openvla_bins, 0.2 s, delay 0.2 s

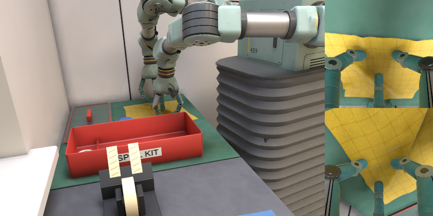R -38 -42 1214, 7 97 22, -72 21 -66, 46, tips 0 -31 147, 27 16 147, -27 16 146. L 12 14 1069, -1 88 48, -68 35 -64, 50, tips 0 33 147, 28 -17 147, -28 -16 147. Base. Camera 435, -7 -93 -36

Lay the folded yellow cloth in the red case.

128 134 130 126 128 128 83 128 128 128 128 128 128 128 128 128 126 132 131 127 127 129 90 128 128 128 128 128 128 128 128 128 128 128 128
